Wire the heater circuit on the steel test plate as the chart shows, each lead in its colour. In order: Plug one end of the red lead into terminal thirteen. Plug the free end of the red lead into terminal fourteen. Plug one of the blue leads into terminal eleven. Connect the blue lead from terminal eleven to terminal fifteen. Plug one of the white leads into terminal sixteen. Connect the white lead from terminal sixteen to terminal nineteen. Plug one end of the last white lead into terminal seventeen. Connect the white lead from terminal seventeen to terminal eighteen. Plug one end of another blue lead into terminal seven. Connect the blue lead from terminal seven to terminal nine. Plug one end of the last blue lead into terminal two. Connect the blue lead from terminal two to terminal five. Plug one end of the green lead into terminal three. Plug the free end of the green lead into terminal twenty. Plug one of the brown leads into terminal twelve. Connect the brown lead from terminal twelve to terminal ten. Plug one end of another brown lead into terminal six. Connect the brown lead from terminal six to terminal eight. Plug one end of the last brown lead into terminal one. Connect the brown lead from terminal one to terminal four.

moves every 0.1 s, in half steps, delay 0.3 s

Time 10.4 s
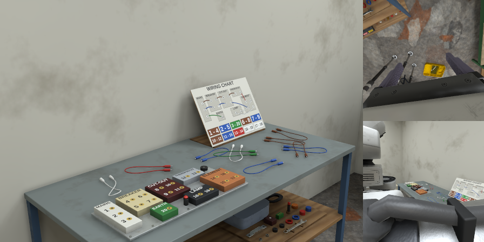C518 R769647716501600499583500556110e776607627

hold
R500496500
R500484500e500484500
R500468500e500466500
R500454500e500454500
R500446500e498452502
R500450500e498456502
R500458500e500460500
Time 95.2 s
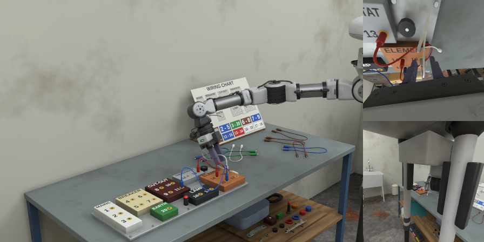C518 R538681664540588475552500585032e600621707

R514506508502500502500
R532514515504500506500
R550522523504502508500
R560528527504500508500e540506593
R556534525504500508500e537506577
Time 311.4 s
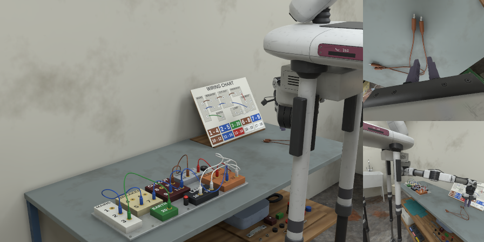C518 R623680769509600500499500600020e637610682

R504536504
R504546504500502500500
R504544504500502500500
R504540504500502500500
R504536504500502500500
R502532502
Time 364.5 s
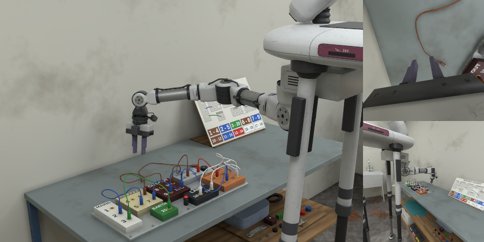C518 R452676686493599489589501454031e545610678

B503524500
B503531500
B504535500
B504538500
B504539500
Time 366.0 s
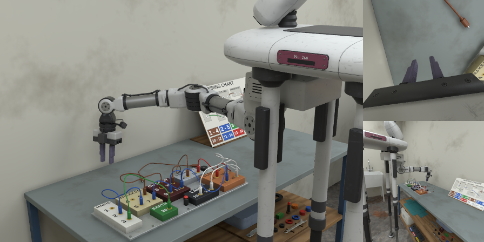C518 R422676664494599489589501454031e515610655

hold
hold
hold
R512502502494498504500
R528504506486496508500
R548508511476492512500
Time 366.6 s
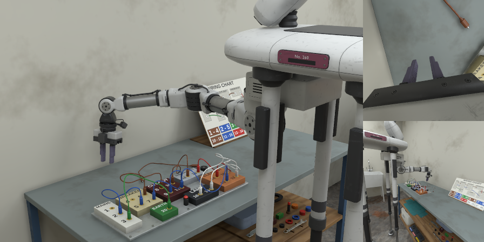C518 R422676664493599489589501454031e515610655

R562510513468490515500
R574516515460488517500
R582516517456488519500e586556527
R586514517454486517500
R586510517456486517500
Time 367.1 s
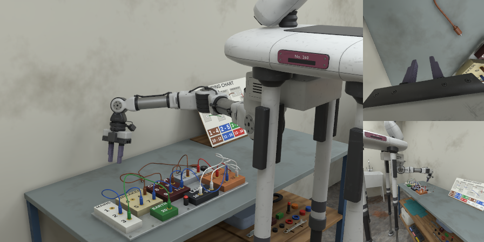C518 R433678666486594470591501459031e532618664

R578506513458488515500
R568504513462490511500
R548512509474492506500
R530520505484494504500
R512518502
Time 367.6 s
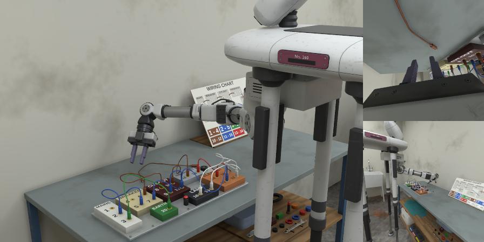C518 R454681671478572434595501470031e547632666

hold
R500500500
hold
R500502496
R494506480e510498502
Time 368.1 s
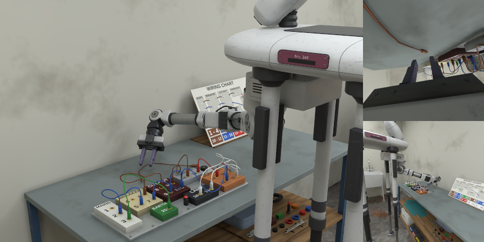C518 R459684672479564426596500473031e547636665

R489512460502500498500
R485518444504500498500
R483528440504500498500
R489536458
R496538484502500500500
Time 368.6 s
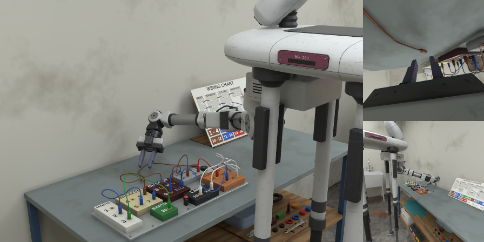C518 R458686666480565427596500473031e549637665

R500532498
R500524500
R500514500
hold
hold
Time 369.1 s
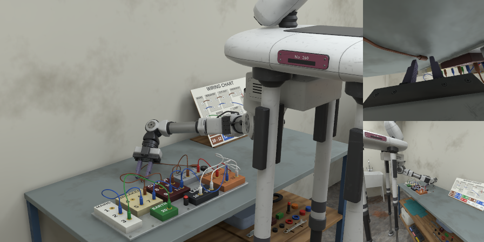C518 R456694659480567428596500473031e550641664

R500504500500500500469
hold
hold
hold
hold
hold
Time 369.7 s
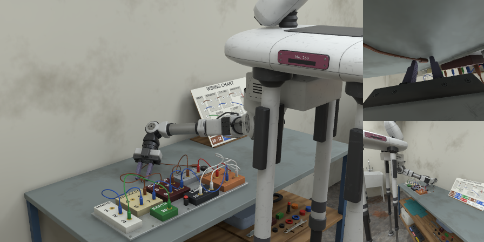C518 R457695659480566428596500473025e550641664

hold
hold
R498480500
R498454502e508472510
R498422514506500498500
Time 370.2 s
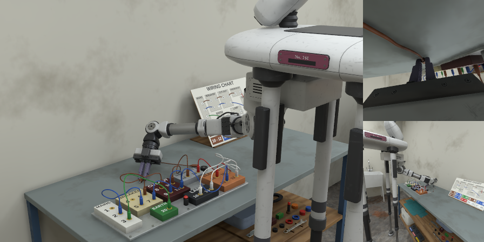C518 R457695659480566428596500473010e550641664

R498400528512502496500
R495386538518502494500
R495380546522500494500e490408516
R493378550524500494500e480402512
R491378550524500492500e476406502
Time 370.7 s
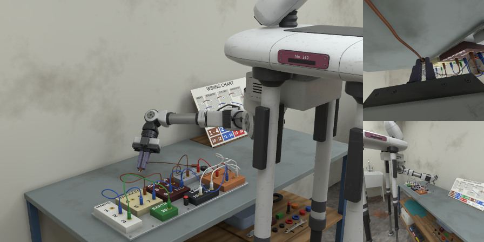C518 R456678663480571432596500472010e551629667

R485380546524502492500e464408495
R475380538526502490500e454404485
R458388519528500490500e438412475
R438398497530500491500e425418465
R418420471528502490500e413430455
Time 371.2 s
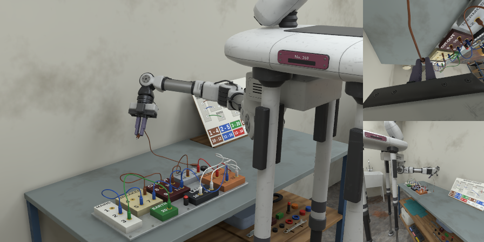C518 R453645675485585450596500471010e543603667

R405440452526502492500e405446444
R399464436522500492500e401466436
R397482426520500494500e401478432
R399496418518500494500e403488424
R403504412516502496500e407492420
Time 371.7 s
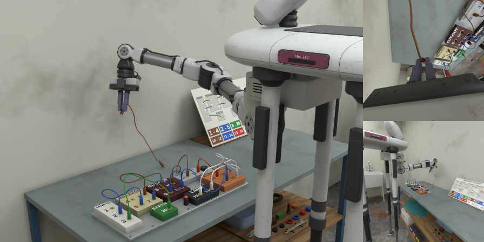C518 R434623669492596473596500471010e519587654

R412514404518502494500
R426522401520500494500
R450534393522500494500
R478546392522500494500
R514558398522500494500e512492512
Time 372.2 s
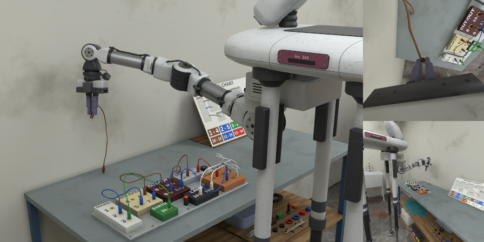C518 R409623646497599488595499470010e496586633

R546566407522502492500e526486526
R571570419520502492500e533486535
R583570425518500492500e529490531
R585568429520500492500e520490516
R583564427524502490500e502490496
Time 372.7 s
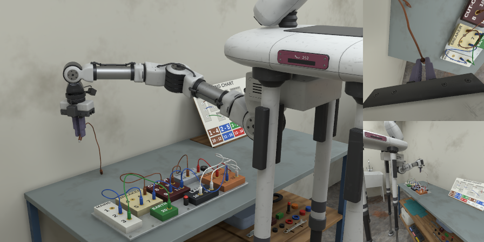C518 R411638620503599510595501469010e498584636

R577558421530502489500e479490470
R567552417538502485500e453496441
R545546421546502483500e430508409
R523546428548502483500e422526391
R511566446538502487500e434548405
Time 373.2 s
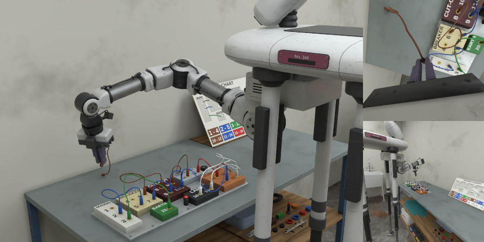C518 R432655601511594533595500468010e496582632

R507586468524502490500e451562433
R502582486512500494500e471556463
R500560494e484540484
R500532498e496518498
hold
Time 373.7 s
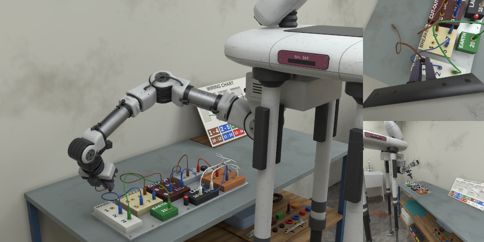C518 R437672587522576561594500466010e481593611

hold
hold
hold
hold
hold
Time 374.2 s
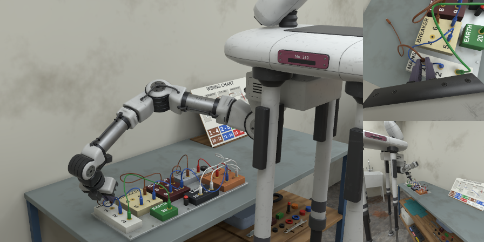C518 R437678586522576561594500467010e481596611

R502508504502500502500
R502516508
R502518506
R500516502
R500516500
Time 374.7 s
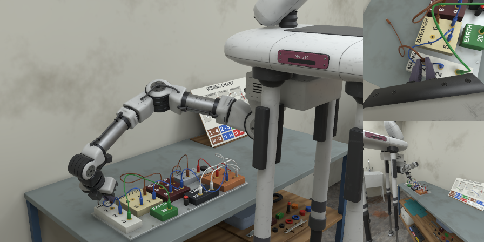C518 R438679587521576562594501467010e481596611

R500520500
R502526502498500500500
R502532502496500500500
R502532502
R502524502
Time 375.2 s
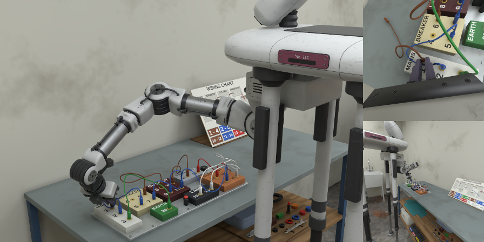C518 R438682587521575563594501467010e480599611

R502518502496500500500
R502512502
R502506500498500500500e502494502
R502500500
R500498500
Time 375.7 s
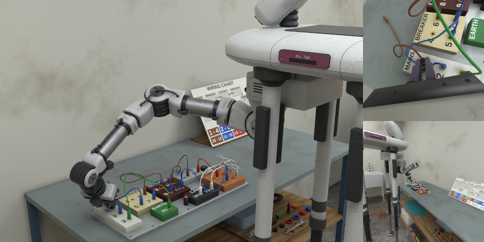C518 R438684587521575563594502467010e480600611

hold
hold
R502500500500500500516
hold
hold
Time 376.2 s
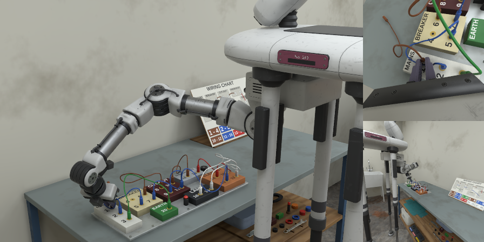C518 R438684587521576562594501467010e480599611

hold
hold
R500500500
hold
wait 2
R494484486
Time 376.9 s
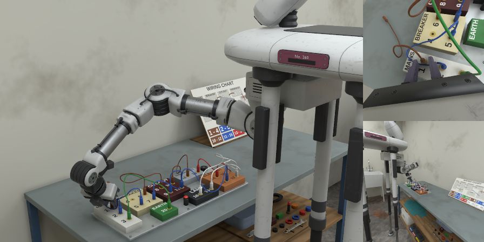C518 R438684587521576562594501467026e480599611

R489464470
R483440450
R479422440500498500500e493466456
R483414450494486500500e502450474
R490420474488474502500e516442508
R506442512482458504500e537438559
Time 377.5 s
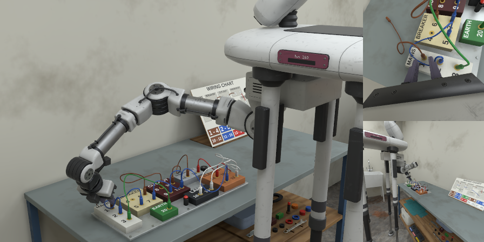C518 R435675580521576562594501467026e479595604

R519464544478448504500e556442597
R527480564476444502500
R529486569476444500500e580488627
R527488566476444496500e584524631
R527488566476444494500e592538624
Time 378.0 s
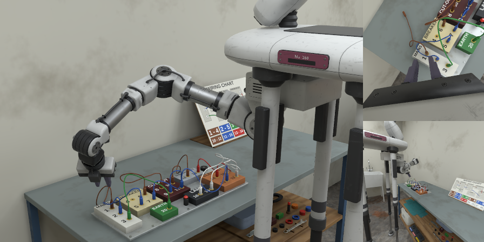C518 R436659581500584554600500500026e490580621

R527488568478444492500e598528606
R527488566480444490500e599522588
R525488564480444488500e595518572
R525490562482444486500
R525490560484442482500
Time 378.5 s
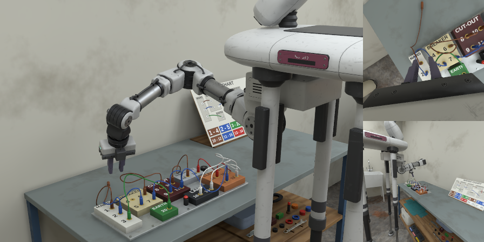C518 R444656598483594530587500550026e515586651

R523490558486442480500
R523492558488442478500
R523492556488440478500
R523492556492440476500e518510508
R521492554494442476500e506490500
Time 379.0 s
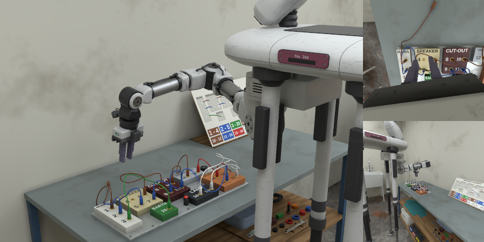C518 R450653614489599507551500586026e533592662

R521492552498442476500e498484496
R521492552500440476500e488490494
R519494552502440474500e482494492
R515494548506440474500e478492490
R511498544508440476500e474490488
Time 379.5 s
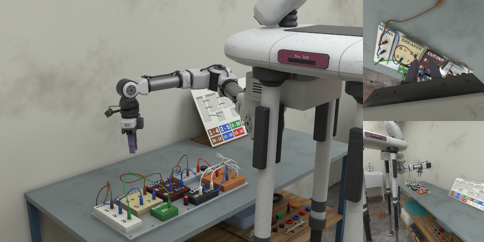C518 R456651629509600500500500600026e534592663

R507502538510440476500e472472482
R501506534514442478500e472462478
R495510530516442480500e470470477
R488516524516442482500e468484479
R482520518518440482500
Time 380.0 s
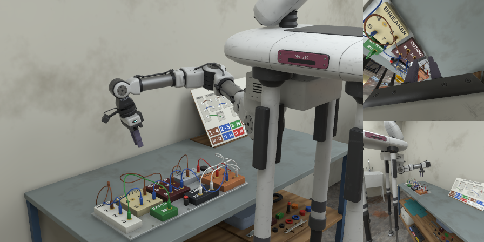C518 R459650640528595516448500586026e528587659

R474526510520440486500
R468532503522442488500
R462538499524442490500
R458542495524442492500e466502479
R458552491524442496500e470512483
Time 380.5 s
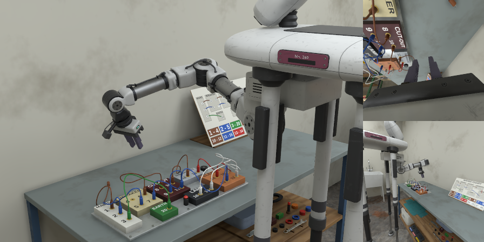C518 R454655645525585546412500547026e519586654

R458562491524444498500e474530492
R464578491520450500500e476542496
R470584493516460502500e476542494
R482574496510476502500e480538494
R492556498504490502500e486532496
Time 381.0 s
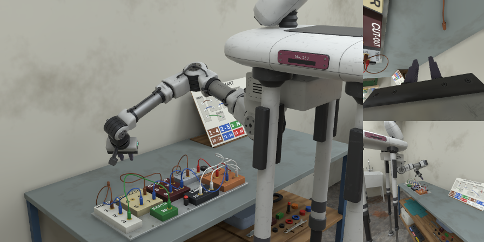C518 R443669644498571570400500497026e511592650

R498530500
R500510500500498500500
hold
R502500500500500500500
R498500502
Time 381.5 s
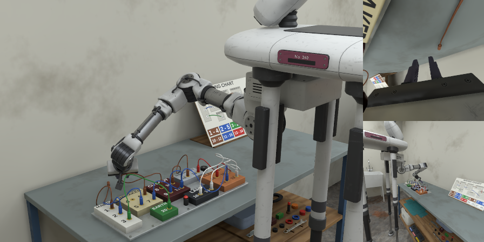C518 R440684644486566573402500482026e508598650

R484504510502500500500
R468508519
R451516531504500500500
R441520537506502502500
R443524535506500502500
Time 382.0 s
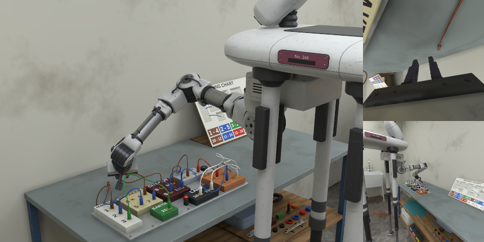C518 R438684645486566574402500481026e507599649

R453530529504500500500e472528478
R474532518
R490532504
R500528500
R500522500
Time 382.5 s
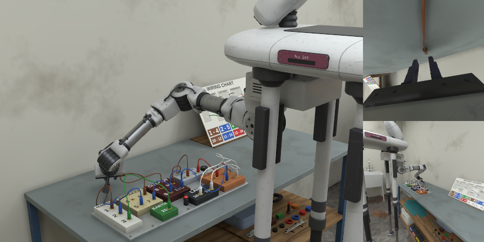C518 R424690653487563576402501482026e501607644

hold
R500508500
R500508500500500500500
hold
hold
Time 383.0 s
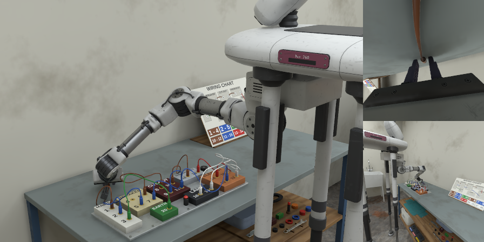C518 R424695653486563577402500482026e500610643

R500506500498500498474
R500504500
hold
hold
hold
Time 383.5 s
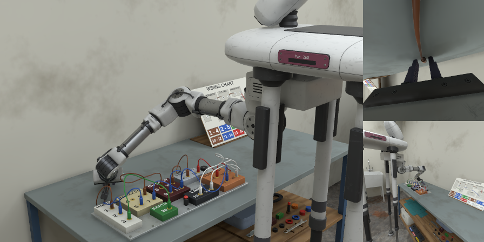C518 R424695653486562577402500482026e500610643

hold
hold
R502504500500500500500
hold
hold
R502480500
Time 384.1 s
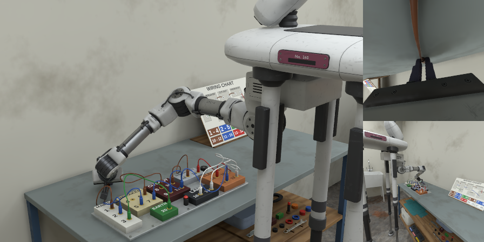C518 R424695653486562577402499482010e500610643

R502452500
R500414500498500500500e516442510
R504394494494500498500e522424510
R515404464476498496500
R529430434456496491500
R535454419444494489500
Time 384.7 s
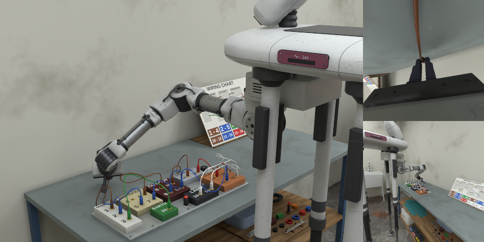C518 R424682653486563576402500482010e503599645

R535466415440494487500
R535474417438494485500e543504531
R533476419436494485500e540514529
R531476423434494485500e534528527
R531474427434494483500
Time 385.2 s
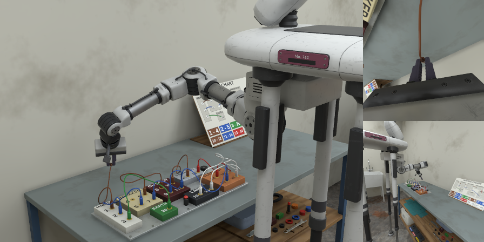C518 R432667635490590543403500478010e516592654

R533470433436494483500
R537466437436494483500
R545458445436494481500e522550516
R549460453436494481500e522552514
R547504461444494483500
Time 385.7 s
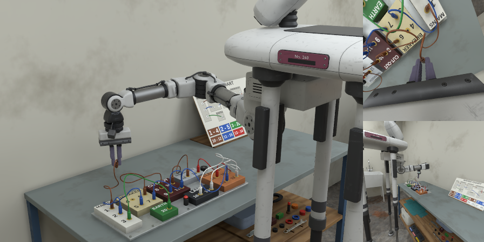C518 R441660616504599487404500472010e523603660

R541558469454496485500
R526598478470496489500e516588500
R512608490486498494500e508568494
R504592496e502550492
R502564498e500534494
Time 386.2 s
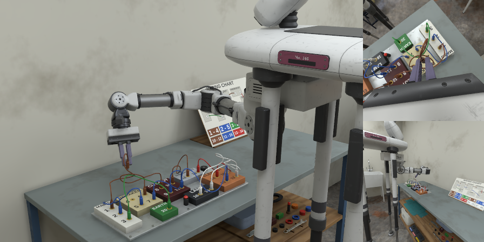C518 R452662605519580443405500467010e529622662

R500534500500500500500e502512498
Re502502500
hold
hold
R500500500
